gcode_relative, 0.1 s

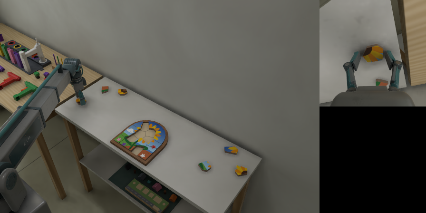R 686 376 20, 0 0 -100, 37 93 0, 66. Base. Camera -45 -809 1116, 57 48 -66, 63 -78 -2

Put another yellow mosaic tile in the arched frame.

G91 G1 X0.0 Y0.0 Z0.0 A0.0 B0.0 C0.0 S50.0
